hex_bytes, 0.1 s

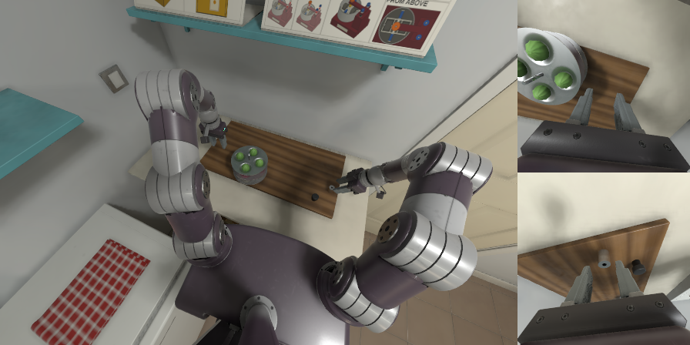R 360 688 368, -41 88 23, -47 1 -88, 43. L -176 575 520, 3 100 7, -95 0 31, 40. Base. Head 18 57. Camera 770, 0 84 54, 100 0 0

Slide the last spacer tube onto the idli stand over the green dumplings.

80980185E80080080092D800800800800800800937800800800800800
